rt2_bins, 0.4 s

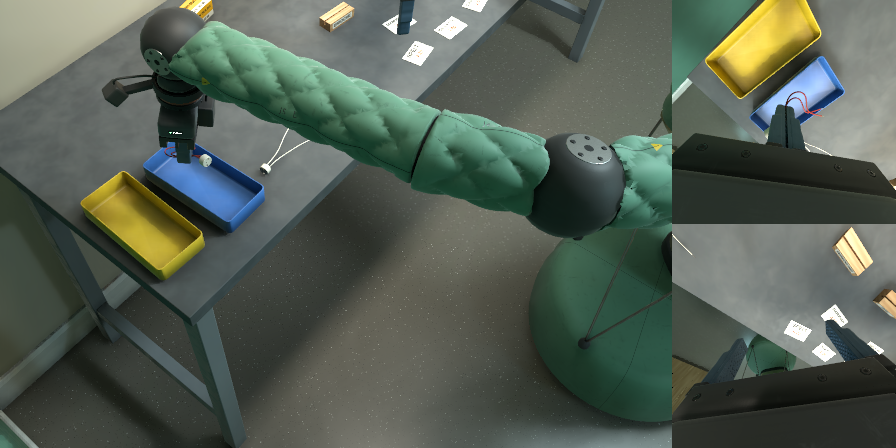R 666 -291 139, 0 0 -100, 0 -100 0, 110. L 1053 -24 125, 11 -2 -99, -18 -98 0, 1. Camera 978 678 913, -13 -56 -82, -98 19 2

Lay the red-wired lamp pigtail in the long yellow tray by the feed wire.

0 128 128 128 128 128 128 0 152 157 122 120 124 183 255
